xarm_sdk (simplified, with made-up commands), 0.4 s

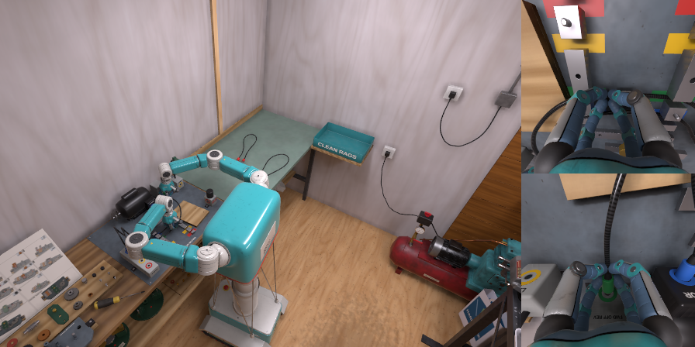R 594 -124 910, 12 -1 -99, 81 59 9, 14, tips 0 -10 121, 10 0 122, 0 17 124, -18 0 123. L 437 43 883, -1 -9 -100, -59 81 -7, 6, tips 0 9 123, 10 0 123, 0 -10 123, -10 0 123. Base. Camera -404 854 2226, 28 -70 -65, -92 -40 4
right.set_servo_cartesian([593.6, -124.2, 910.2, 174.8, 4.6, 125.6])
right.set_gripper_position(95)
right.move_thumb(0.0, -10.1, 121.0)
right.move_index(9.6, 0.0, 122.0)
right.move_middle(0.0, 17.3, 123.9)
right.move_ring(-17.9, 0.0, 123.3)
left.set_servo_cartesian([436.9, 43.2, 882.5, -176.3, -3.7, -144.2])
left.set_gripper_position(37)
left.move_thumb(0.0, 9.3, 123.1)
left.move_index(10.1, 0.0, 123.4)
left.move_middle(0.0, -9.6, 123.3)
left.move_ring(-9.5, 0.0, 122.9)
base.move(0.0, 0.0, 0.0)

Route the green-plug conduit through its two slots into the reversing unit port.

right.set_servo_cartesian([603.9, -125.6, 910.7, 174.8, 4.6, 125.6])
right.set_gripper_position(1)
right.move_thumb(0.0, 10.2, 107.3)
right.move_index(-18.3, 0.0, 98.9)
right.move_middle(0.0, -20.2, 96.9)
right.move_ring(17.8, 0.0, 97.5)
left.set_servo_cartesian([437.1, 43.3, 882.4, -176.3, -3.7, -144.2])
left.set_gripper_position(41)
left.move_thumb(0.0, 9.3, 123.7)
left.move_index(9.2, 0.0, 123.1)
left.move_middle(0.0, -10.1, 123.3)
left.move_ring(-9.4, 0.0, 122.8)
base.move(-0.1, 0.0, 0.0)
